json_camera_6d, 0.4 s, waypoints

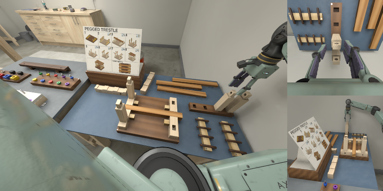R 483 -39 492, -1 66 75, 18 -74 65, 51. Base. Head 31 49. Camera 575, 0 -66 -75
{"arm": {"position": [0.483, -0.039, 0.492], "rotation": [-0.984, -0.141, 0.110, 0.179, -0.736, 0.653], "gripper": 0.051}, "base": [0.000, 0.000, 0.000], "head": [0.548, 0.849]}

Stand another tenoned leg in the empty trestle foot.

{"arm": {"position": [0.490, -0.041, 0.494], "rotation": [-0.983, -0.141, 0.122, 0.186, -0.737, 0.650], "gripper": 0.051}, "base": [0.000, 0.000, 0.000], "head": [0.547, 0.849]}
